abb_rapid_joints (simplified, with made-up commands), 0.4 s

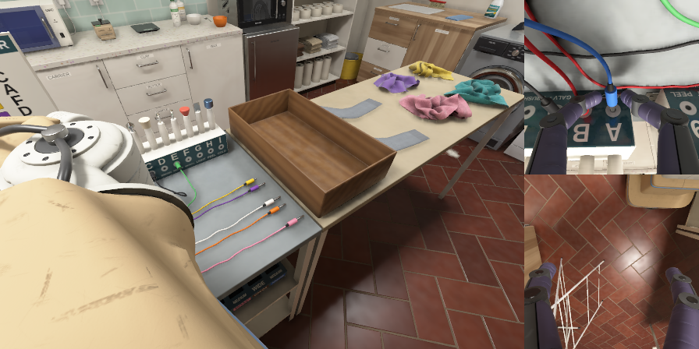R joints -30 146 23 111 -51 35 60, 365 -367 252, 0 0 -100, 0 100 0, 126, tips 0 -74 146, 0 74 147. L joints 91 134 -118 109 -49 -32 56, 13 708 48, 1 45 -89, -100 1 0, 22, tips 0 19 146, 0 -19 147. Torso joints 537. Base. Head 55 44. Camera 63 69 591, 41 59 -70, 82 -57 0
T_ROB_R: MoveAbsJ [-29.6,145.9,22.7,110.6,-51.4,34.9,59.8], v10, fine, tool0;
T_ROB_R: g_MoveTo 126.1;
T_ROB_R: Set_thumb [0.0,-74.4,146.1];
T_ROB_R: Set_index [0.0,73.7,146.7];
T_ROB_L: MoveAbsJ [91.2,134.3,-117.7,108.7,-48.9,-32.0,56.5], v10, fine, tool0;
T_ROB_L: g_MoveTo 21.8;
T_ROB_L: Set_thumb [0.0,19.2,145.9];
T_ROB_L: Set_index [0.0,-19.2,146.5];
Set_torso [537.2];
Set_base [0.0,0.0,0.0];
Set_head [55.1,44.0];

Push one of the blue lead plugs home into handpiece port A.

T_ROB_L: MoveAbsJ [91.4,134.2,-118.1,108.7,-48.7,-32.2,56.4], v10, fine, tool0;
T_ROB_L: g_MoveTo 22.0;
T_ROB_L: Set_thumb [0.0,19.3,145.8];
T_ROB_L: Set_index [0.0,-19.8,146.5];
Set_base [0.3,0.0,0.0];
Set_head [54.9,43.9];
